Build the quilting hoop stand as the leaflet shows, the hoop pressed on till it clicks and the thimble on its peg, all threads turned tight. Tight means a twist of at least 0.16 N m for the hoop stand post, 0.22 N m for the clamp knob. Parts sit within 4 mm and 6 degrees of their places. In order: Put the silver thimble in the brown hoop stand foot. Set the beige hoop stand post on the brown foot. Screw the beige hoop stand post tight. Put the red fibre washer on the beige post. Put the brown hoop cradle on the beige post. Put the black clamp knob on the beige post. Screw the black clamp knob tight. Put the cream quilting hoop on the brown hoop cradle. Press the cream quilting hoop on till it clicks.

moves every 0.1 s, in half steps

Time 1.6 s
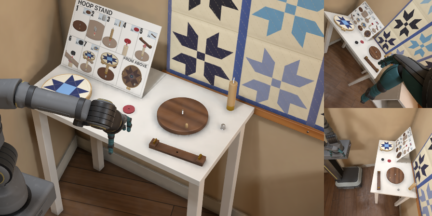C542 R474768517500600500537500593081t513490603i518589604m503590605e391719506

hold
hold
hold
hold
Ri501500500m501500500
Ri502500500
Rm502500500
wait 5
B505498500
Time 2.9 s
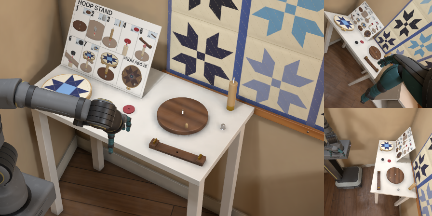C542 R475768516500600500537500593081t513490603i520589604m505590605e391719506

B515494500
B527489500
B538485500
B547481500
B555478500
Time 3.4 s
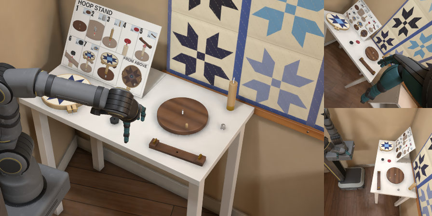C542 R487768530500600500537500593081t513490603i520589604m505590605e402719517

B561475499
B566474499
B568473500
B567473500
B564474500
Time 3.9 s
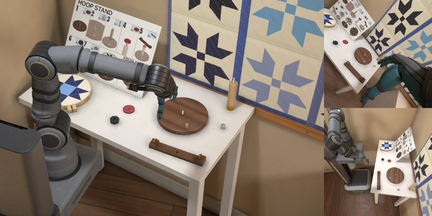C542 R509768552500600500537500593081t513490603i520589604m505590605e425719542

R500500500 B560476499
B554478500
B545482500
B535486500
B524490500
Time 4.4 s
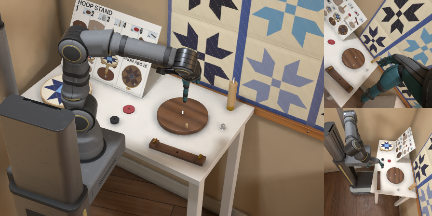C542 R528768573500600500537500593081t513490603i520589604m505590605e444719561

B513495500
hold
hold
hold
hold
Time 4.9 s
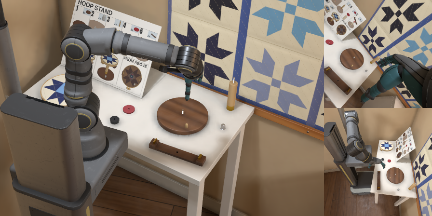C542 R530768574500600500537500593081t513490603i520589604m505590605e446719564

hold
hold
R508516511t500501500i500497501m500499500
R518534525t500506501i500491501m500493500
R533560544500502500500t500511501i500486501m500488500
R545582558t500515501i500488500m500488500
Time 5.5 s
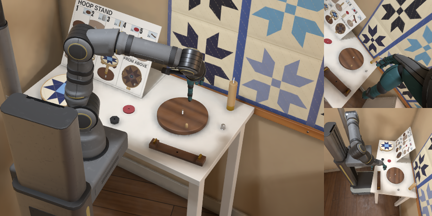C542 R532773577500600500538500593069t513498604i520577606m505581605e448719564

R557604574500504500500t500513500i500490500m500488500
R563618585t500512500i500489500m500488500
R568630592500504500500t500512500i500489500m500488500
R570634594500504498500t500503500i500494500
R570636594500504498500t501513498i500495499m500495499
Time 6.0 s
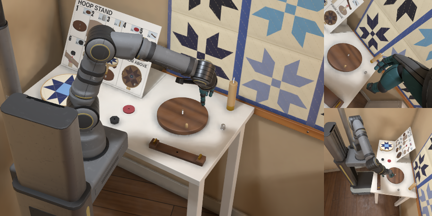C542 R544795592499600500540500592039t513513605i520564606m505565605e462721566

R570636594500504498500t500500499i500498500m500498500
R570638594500504498500t500503500i500498500m500497500
R570640594500504498500t500512498i500493499m500492499
R568642592500504498500t503532490i499483496m499484495
R565640587500504498500t500501500i500499500m500498500
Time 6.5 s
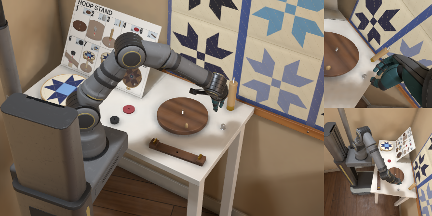C542 R557820609499600500541500591005t514535600i519552603m505553603e481731572

R557630576500504498500t499489502i500506501m500505501
R546618564500504498500t498482505i501510502
R533596546500504498500m500504501
R522574530
R512546516
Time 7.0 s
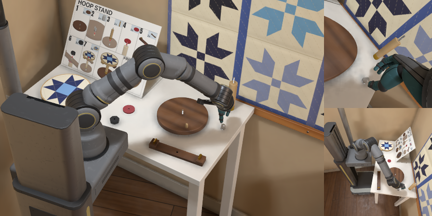C542 R564840619499600500543500590030t512518605i520561605m505561605e495746578

hold
hold
hold
hold
R500506500
R500510500
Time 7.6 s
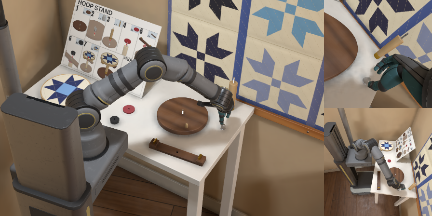C542 R565842620500600500544500590031t512518605i520561605m505561605e496748578

R500518500
R500524498
R500530498
R500534498
R500534500
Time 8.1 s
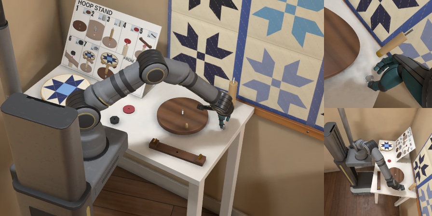C542 R565846620500600500544500590031t512518605i520561605m505561605e498750578

R500530500
R500524500
R500518500
hold
hold
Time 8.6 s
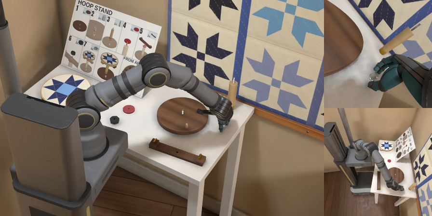C542 R565851619500600500544500590031t512518605i520561605m505561605e500753577

R500502502
hold
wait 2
R498500500t500504500i500497500m500498500
Rt500507500i500495500m500495500
Ri500495500
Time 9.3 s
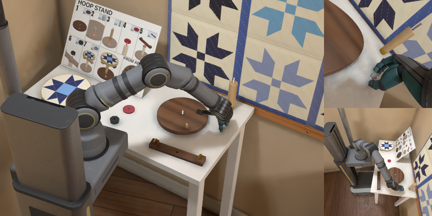C542 R565852620500600500544500590023t512522605i520558605m505558605e500753577

R498496500t500506500i500495500m500495500
R498486500t500505500i500495500m500495500
R496472499t500505500i500495500m500495500
R486452498500498500500t500505500i500495500m500495500
R470436497500494500500t500501500i500494500m500497500
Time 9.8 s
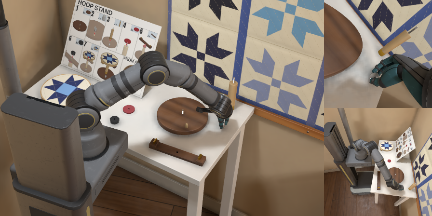C542 R564847619500600500543500590012t512527605i520551606m505552606e498751577

R436428492500486500500t500504498i499498499m500499499
R403430488500478500500t501509497i499498498m500498498
R373444484500474500500t501513496i499498498m500497498
R357458481498472500500t501511497i499496499
R361478482498472500500t501509497i499495499m500495498
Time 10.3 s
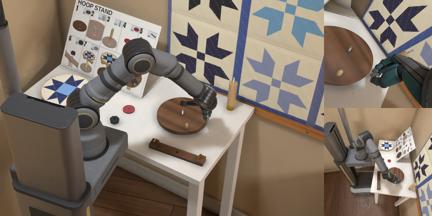C542 R545836617501600500531499595010t513529604i520552605m505552605e488737573

R375492484498474502500
R407510489500478502500
R436520492500484502500
R464520494
R482514497
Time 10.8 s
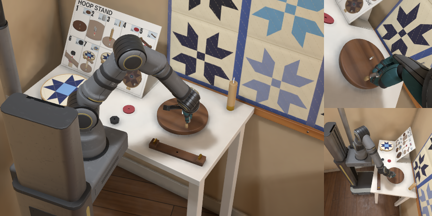C542 R530838615501600500520500598010t513529604i520552605m505552605e481731569

hold
R496502501500498502500
hold
R500500500
R502500500500500500500
hold
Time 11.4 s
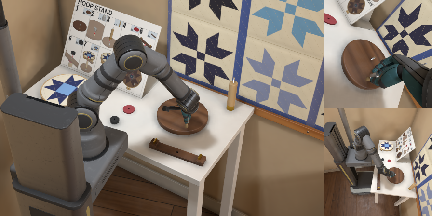C542 R529839615500600500519500598010t513529604i520552605m505552605e482731569

hold
hold
R502504502504500503500
R502506500505500507500
R504510501509500509500
R504512499508500511500
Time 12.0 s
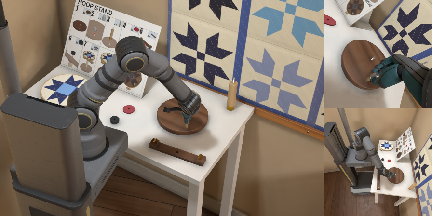C542 R530839615497600503519498598010t513529604i520552605m505552605e483732569

R504514501
R502514500505500505500
R502514502
R500514502
R500516502t500508497
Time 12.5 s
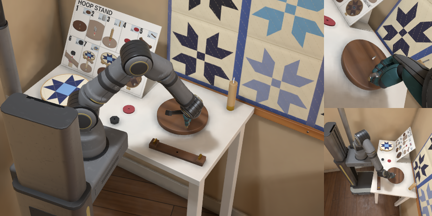C542 R530842615494600505519496598010t513529604i520552605m505552605e486735568

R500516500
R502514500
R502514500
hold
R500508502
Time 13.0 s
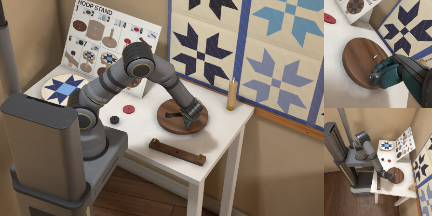C542 R530845615494600506519496598010t513528604i520551605m505551605e488736568

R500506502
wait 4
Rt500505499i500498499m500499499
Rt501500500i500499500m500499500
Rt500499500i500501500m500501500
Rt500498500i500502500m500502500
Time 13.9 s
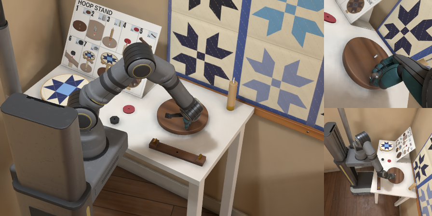C542 R530845615494600506519496598012t512527604i520552605m505551605e488737568

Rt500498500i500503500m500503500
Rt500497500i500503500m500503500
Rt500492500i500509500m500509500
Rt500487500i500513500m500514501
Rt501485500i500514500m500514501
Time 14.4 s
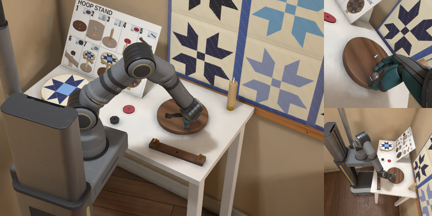C542 R530845615494600506519496598034t512517604i520563605m505564605e488737568

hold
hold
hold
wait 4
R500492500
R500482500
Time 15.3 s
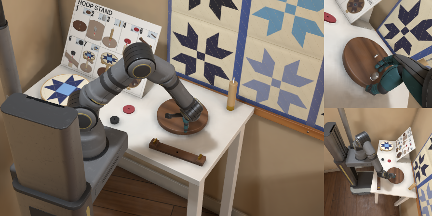C542 R530845615494600506519496598049t513508604i520570605m505570605e488737568

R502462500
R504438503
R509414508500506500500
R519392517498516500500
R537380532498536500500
